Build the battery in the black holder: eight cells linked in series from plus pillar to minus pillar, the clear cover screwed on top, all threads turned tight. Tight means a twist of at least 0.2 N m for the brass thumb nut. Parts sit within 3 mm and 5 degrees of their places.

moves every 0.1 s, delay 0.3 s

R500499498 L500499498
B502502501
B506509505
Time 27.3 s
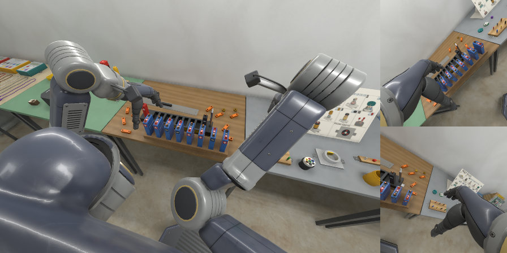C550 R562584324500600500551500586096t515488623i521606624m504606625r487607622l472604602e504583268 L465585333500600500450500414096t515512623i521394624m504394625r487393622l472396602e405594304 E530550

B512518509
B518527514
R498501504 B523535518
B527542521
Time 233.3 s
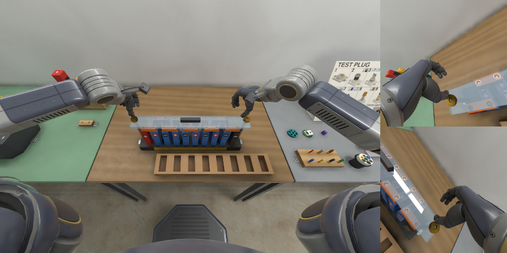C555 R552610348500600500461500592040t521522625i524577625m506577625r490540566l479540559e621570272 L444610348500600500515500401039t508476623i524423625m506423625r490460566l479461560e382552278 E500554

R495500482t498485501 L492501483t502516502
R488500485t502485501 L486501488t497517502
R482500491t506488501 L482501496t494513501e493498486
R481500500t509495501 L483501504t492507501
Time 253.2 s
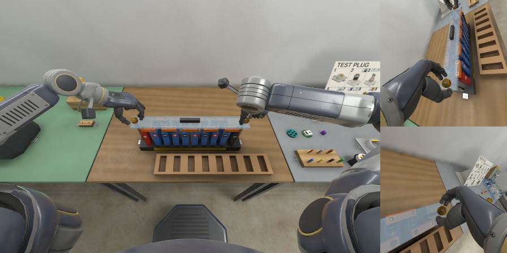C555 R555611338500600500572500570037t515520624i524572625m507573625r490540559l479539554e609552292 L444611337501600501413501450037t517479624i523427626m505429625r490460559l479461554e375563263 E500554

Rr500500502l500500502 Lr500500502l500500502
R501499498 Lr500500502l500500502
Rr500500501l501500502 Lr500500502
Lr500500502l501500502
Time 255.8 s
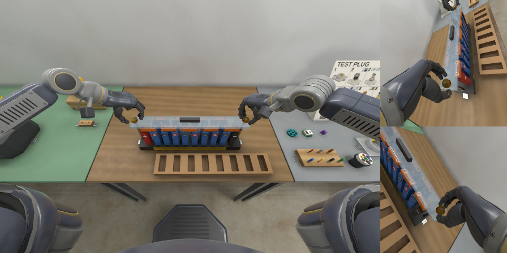C555 R555610338500600500452500588023t515526624i524562626m506564625r490540566l479539559e625551261 L444610337500600501413501450037t516480624i524427626m506428626r490460566l479461560e375561264 E500554

R500500499500520500500t501513498i499492498m500495498r500500499l500500499
R500500498500523500500t502526492i498486495m499489494r500500497l500500498
R500500498500524500500t503531489i498484494m499486493l501500497e494493517
R501499499501525500500t504523492i498487495m499487493r500500497
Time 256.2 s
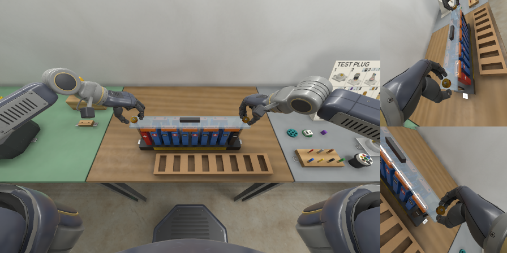C555 R555611338500600500465500594022t515524624i523562626m506561626r490540566l479539559e624549262 L444610337500600501413501450037t516480624i524427626m506428626r490460566l479461560e375561263 E500554

R501499499501525500500t506524492r500500497l501501497
R501499500500524500500i497487495m500487494r500500497
R501499500500523500500t510527490i497486494m500485493r500500497l500500498
R501499499500522500500t512530488i496485494m499484492r500500497l500500498e488498524
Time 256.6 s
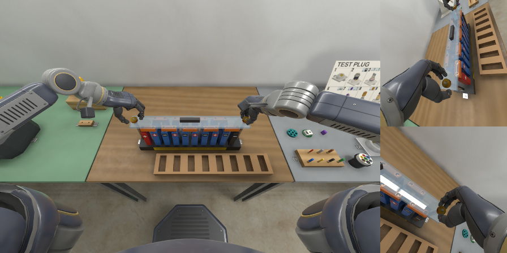C555 R555611337500600500499500600016t512528624i524560625m506561625r490540563l479539557e622547269 L444610337500600501413501450037t516480624i524427626m506428626r490460566l479461560e375561263 E500554

R501499499500521500500t515532487i496485494m499483491l500500498
R502499499500520500500m499482491r500501497l500501498
R500498498500519500500t517531487i497484493m499484492e487498520
R499498499500518500500
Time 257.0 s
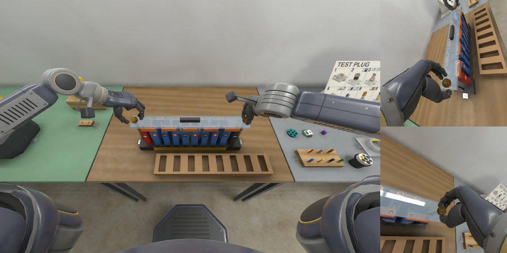C555 R555611337500600500533500594015t507529623i525558625m507561625r490540560l479540554e617548279 L444610337501600500413501450037t516480624i524427626m506428626r490460566l479461560e375561263 E500554

R498499499500516500500t519531487i496484493m497483491r499501499l500501499
R498499499500514501500
R497498500500513501500t520531487i495482492m499486493r500501499l500501499
R496498500500508500500
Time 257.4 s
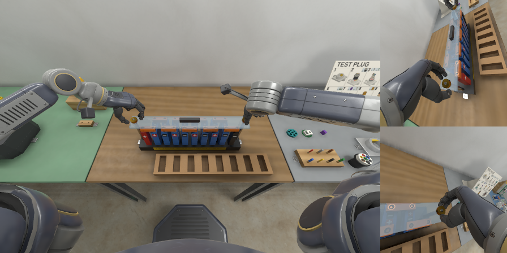C555 R555611337501600500555500583014t506530623i525558625m507560625r490541557l479540552e612547287 L444610337500600500413501450037t516480624i524427626m506428626r490460566l479461560e375561263 E500554

R496498500500503500500t522531486r500502499
hold
Rt523531486i495481492
Rt516526491i495484493m499490495
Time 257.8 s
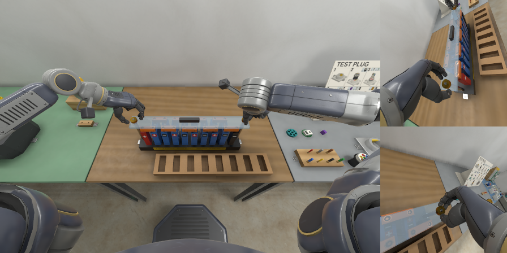C555 R556611337501600500571499570012t506531623i525559625m507558624r490542556l478542551e608549292 L444610337500600501413501450037t516480624i524427626m506428626r490460566l479461560e374561263 E500554

Rt508510498i497494498m500496498
Rt500499500i499501500m500501500
R497497500t501498500i500502500m501502500
Rt502497500i500503500m500503500
R497498500t502496500i500504500m500503500
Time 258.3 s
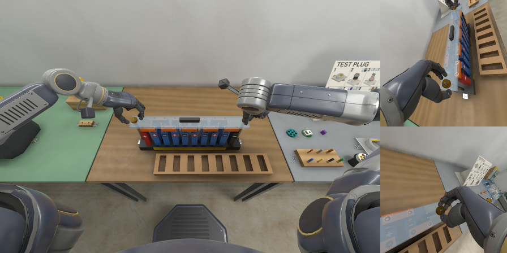C555 R556611337501600500572499570013t505531623i525559625m506558624r490543556l478542551e608549292 L444610337500600501413501450037t516480624i524427626m506428626r490460566l479461560e375561264 E500554

Rt506490501i500512500m500512500r500498504l500499501
Rt509490501i499510500m500514500r500499504l500498505
Rt507495501m500512500r500497506l500499504
Rt504500501m500503501r500497504l501499506
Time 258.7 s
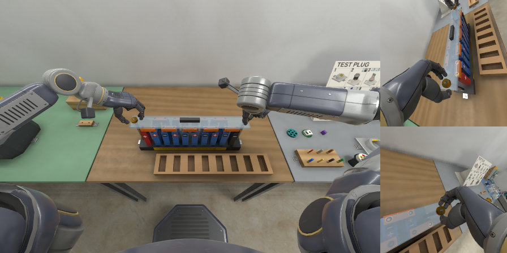C555 R555610337501600500572499569022t506526623i526564625m506563625r490543556l478542551e608548292 L444610337500600501413501450037t516480624i524427626m506428626r490460566l479461560e375561263 E500554

Ri499500500r500498504
Ri499500500l501499504
R501500499500494500500r500500502l500500502e503495495
R500500499500486500500m500499500r500500502
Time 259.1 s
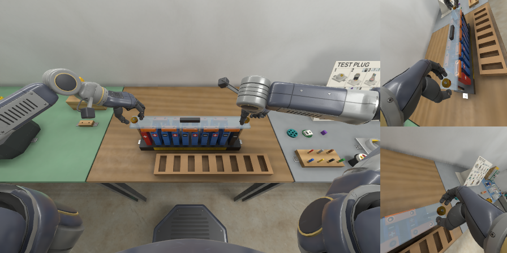C555 R555610337500600500572500570039t514519624i525573625m506575625r490540562l478540557e608548292 L444610337501600500413501450037t516480624i524427626m506428626r490460566l479461560e375561263 E500554

R501499499500476500500
R501499498500468500500r500501501
R501499498500463500500e523500462
R500500499500460500500
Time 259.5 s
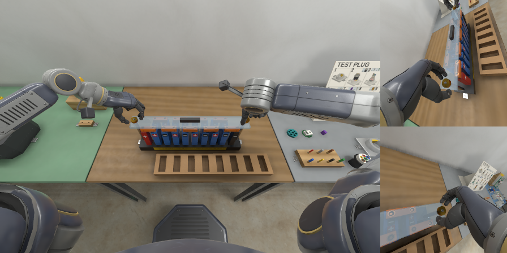C555 R555611337500600500561500579037t514520624i524573625m506573625r490539565l478539559e610547289 L444610337501600500413501450037t516480624i524427626m506428626r490460566l479461560e375561263 E500554

R501500499500462500500e517501462
R500499499500466501500t501503500i500497500m500496500
R500499499500475500500t501505500i500495500m500495500
R500499499500484500500m500495500
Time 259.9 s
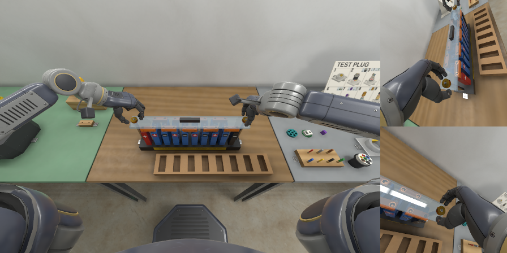C555 R555611338501600500509500600037t514520624i524573625m506573625r490540566l478539559e620548274 L444610337501600501413501450037t516480624i524427626m506428626r490460566l479461560e375561263 E500554

R500501499500491501500t500504500i500495500m500495500
R501502499500497501500t500504500i500495500m500495500
Rt500499500i500495500m500495500
Ri500495500m500495500
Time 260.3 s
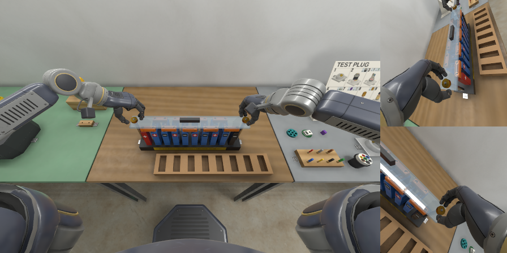C555 R555611337500600500476500597028t515525624i524568625m506568625r490540566l478539559e623548265 L444611337500600500413501450037t516480624i524427626m506428626r490460566l479461560e375561264 E500554

Ri500495500m500495500
Rt500505499i500498499m500498499
Rt501519495i499492497m500492496r500500498l500500498
Rt503531490i498487495m499487493r500500497
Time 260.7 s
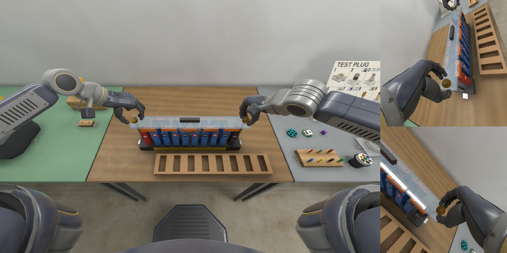C555 R555611337500600500475500597023t515524624i524563626m506562626r490540566l478539559e624549264 L444611337501600501413501450037t516480624i524427626m506428626r490460566l479461560e375561264 E500554

R500499498500505500500t503534487i497484494m499484492l501500497
R500499499500510500500t502527490i497486495m499486493r500500497
R500499499500515500500t502522493i498488496m500487495r500500497l501501498e495495512
R500499499500519500500i498488496l501501498
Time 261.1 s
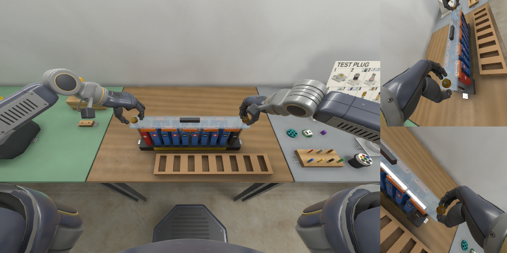C555 R555611337500600500476500597018t516528624i524561625m506561625r490540564l478540558e624549264 L444610337500600501413501450037t516480624i524427626m506428626r490460566l479461560e375561263 E500554

R500499499500521500500t504523492m500487494r500500497l500500498
R500499499500522500500t506525491i497487495m500486493l500500498
R500499499500523500500t508528489i497486494m499484492r500501497l500500498
R501499499500523500500t511531487i496485494m499482491l500501498e487496525
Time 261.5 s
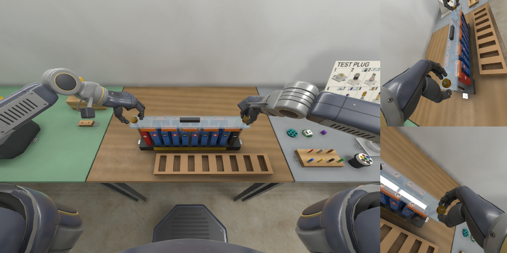C555 R555611337500600499496501600017t513529624i525560625m506561625r490540561l479540555e622548268 L444610337500600501413501450037t516480624i524427626m506428626r490460566l479461560e375561264 E500554

R501499499500521500500t513532487l500501498
R502498499500520499500t515531487r499501499
R502499499500519500500t517532487i497485494m500481490r499501499l500501499
R500499499500518500500
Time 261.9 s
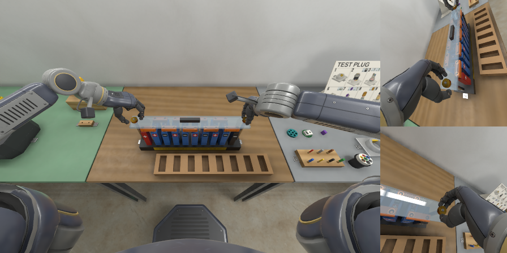C555 R555611337499600500532501595015t507530623i524559624m505561625r490541558l479541552e618548277 L444610337500600500413501450037t516480624i524427626m506428626r490460566l479461560e375561263 E500554

R499499499500516500500e487499518
R498499499500515500500t518532486r500501499
R497499499499514500500
R497499499499512500500t521533486m494482490
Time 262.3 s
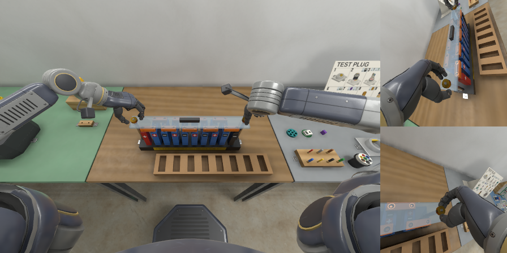C555 R555611337500600500557500582014t507530623i525559625m511560625r490542557l478542551e613548286 L444610337500600501413501450037t516480624i524427626m506428626r490460566l479461560e374561263 E500554

R498499499500507501500
R498499499500503501500t524532485i496485493m496481489
Rt523532485i495483492m501489495
hold
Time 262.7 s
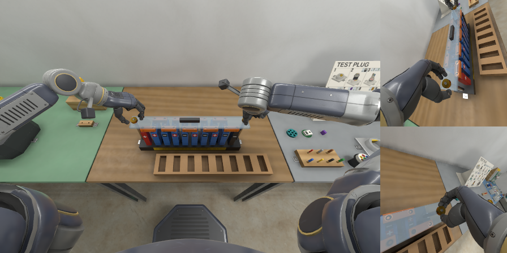C555 R556611337501600499571500571012t506531623i525559625m506559624r490543556l478542551e609548291 L444611337500600500413501450037t516480624i524427626m506428626r490460566l479461560e375561263 E500554

R495498502t515525490i496483493m498491495
Rt505509498i500493498m501499500
R494497504t497498500i501500500m502507503
R494497504t498497500i502501500m501508503
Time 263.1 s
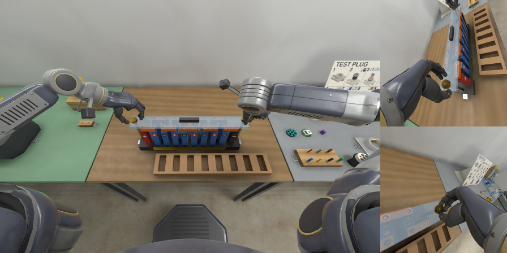C555 R556612337500600499572500570009t511533623i523562625m505551621r490543556l478542551e608549292 L444610338500600501413501450037t516480624i524427626m506428626r490460566l479461560e374561264 E500554

Rt498496500i502502500m501509502
Rt500495500i501503500m501510502
Rt502491501i500510500m502520503r500498503l500500502
Rt504492501i499510499m502524503r500498506l501498505
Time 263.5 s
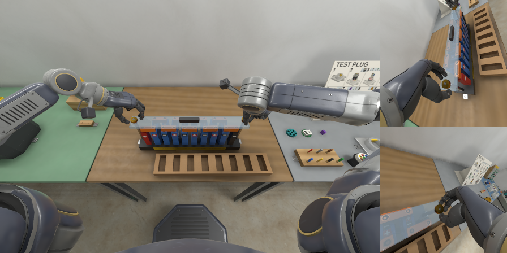C555 R556611337501600499572500569012t509531623i525564626m506552621r490543556l478542551e608549292 L444610338500600501413501450037t516480624i524427626m506428626r490460566l479461560e374561264 E500554

Rt505495501i498506499m502524503r500498506l500499503
Ri498501500m500506501r500500503l501498505
Rm499497501r500500502l500499504
Rt501500500r500500502
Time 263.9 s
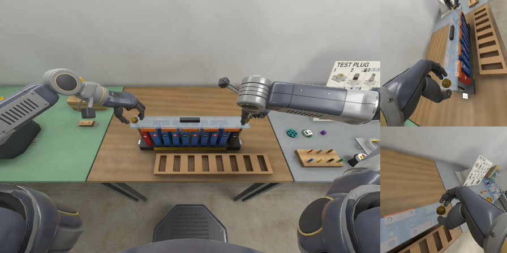C555 R555611338500600500572500569037t512522624i525574625m507574624r490541560l478541554e608549292 L444611338501600500413501450037t516480624i524427626m506428626r490460566l479461560e375561264 E500554

R501499498i500499500m499496500r500500502
R501499499r500500502l501500501
R501499499r500500502
Rr500500502
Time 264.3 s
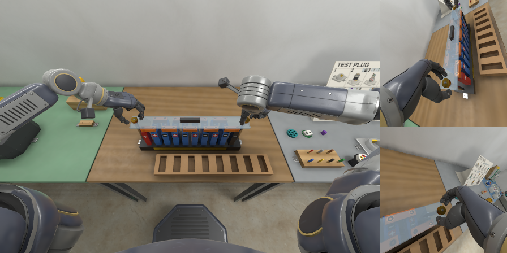C555 R555611337500600500572501570038t514521624i524573625m507574625r490540563l478539559e608548292 L444611337501600501413501450037t516480624i524427626m506428626r490460566l479461560e375561263 E500554

hold
hold
R501486498e499491498 L500486498
R503473496e502487494 L498473497
R515471485e514496481 L485470486
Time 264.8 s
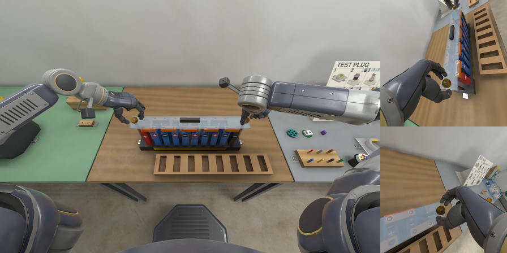C555 R555611337500600499572501570037t514521624i524573625m506573625r490540566l479539559e609548291 L444611337501600501413501450037t516480624i524427626m506428626r490460566l479461560e375561263 E500554

R529475474e525503465 L471475473
R537479467 L464479466
R539481465 L462481465
R539484466500500499500e522494438 L462483466e498499458
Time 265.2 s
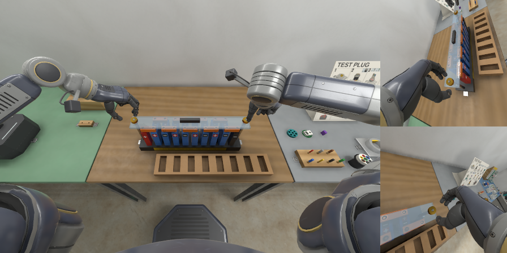C555 R560601333500600499572501570037t514521624i524573625m506573625r490540566l479539559e612545287 L439601333500600501413501450037t516480624i524427626m506428626r490460566l479461560e374557259 E500554

R537486468500500499500e516494435 L463486468e502498461
R531488473e510500443 L469488473499500501500
R523491480e505504457 L477491480
R512495489 L487495490
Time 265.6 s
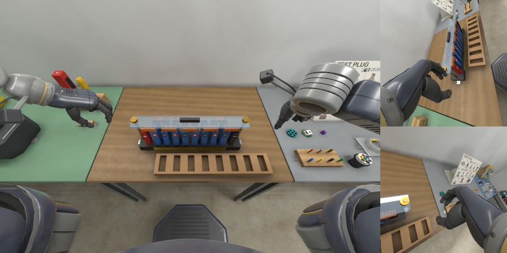C555 R576593319500600500572500570037t514521624i524573625m506573625r490540566l479539559e623545263 L423593319501600501413501450037t516480624i524427626m506428626r490460566l479461560e372558240 E500554

R504498497 L496499497
hold
hold
hold
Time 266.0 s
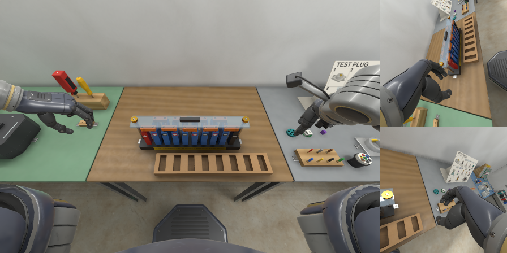C555 R584589312500600500572500570037t514521624i524573625m506573625r490540566l479539559e626545245 L414589313500600501413500450037t516480624i524427626m506428626r490460566l479461560e373557230 E500554

L500499498
R500500498 L500499498
R499500499 L500499498
hold
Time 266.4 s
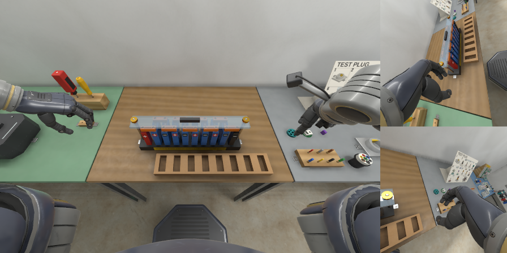C555 R584589312500600500572500570037t514521624i524573625m506573625r490540566l479539559e626545244 L414590312500600500413500450037t516480624i524427626m506428626r490460566l479461560e373557230 E500554

hold
hold
hold
hold
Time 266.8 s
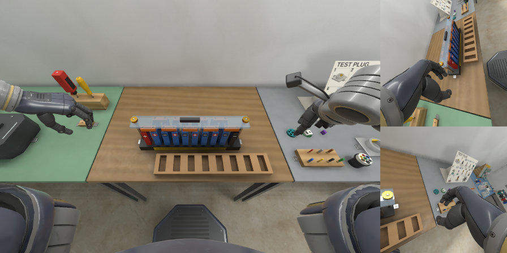C555 R584589312500600500572500570037t514521624i524573625m506573625r490540566l479539559e626545244 L414589312500600500413500450037t516480624i524427626m506428626r490460566l479461560e373557230 E500554

hold
hold
hold
hold
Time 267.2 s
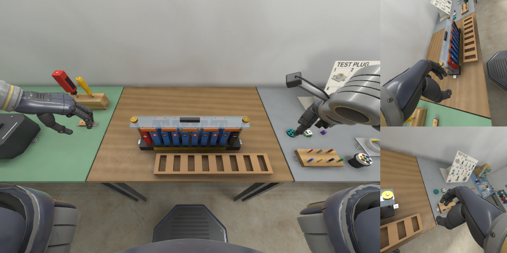C555 R584589312500600500572500570037t514521624i524573625m506573625r490540566l479539559e626545245 L414589312500600500413500450037t516480624i524427626m506428626r490460566l479461560e373557230 E500554

hold
hold
hold
hold
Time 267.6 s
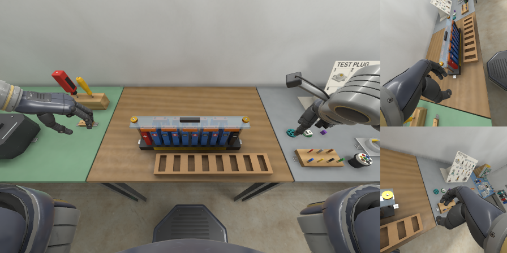C555 R584589312500600500572500570037t514521624i524573625m506573625r490540566l479539559e626545245 L414589312500600500413500450037t516480624i524427626m506428626r490460566l479461560e373557230 E500554

done
